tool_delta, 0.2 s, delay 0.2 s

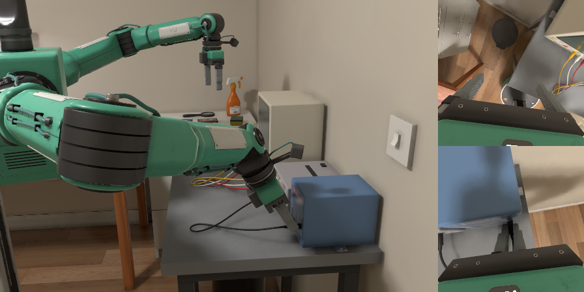R 145 419 759, 50 86 2, 6 -1 -100, 10. L -26 218 1419, 0 100 0, 33 0 -94, 110. Base. Camera 470, -1 30 95, 100 2 0

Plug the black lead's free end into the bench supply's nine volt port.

R500499499500500500540 L499500500500500500500 B500500500
